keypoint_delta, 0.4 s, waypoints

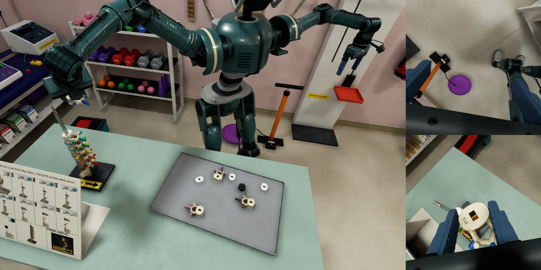R -401 411 587, -41 76 50, 77 -1 64, 40. L 731 527 1015, 0 100 -1, -87 0 -49, 110. Base. Camera 840, 2 70 71, 100 -2 0

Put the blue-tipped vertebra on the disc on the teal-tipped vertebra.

R476509501471486463436486477 L500500500 B500500500
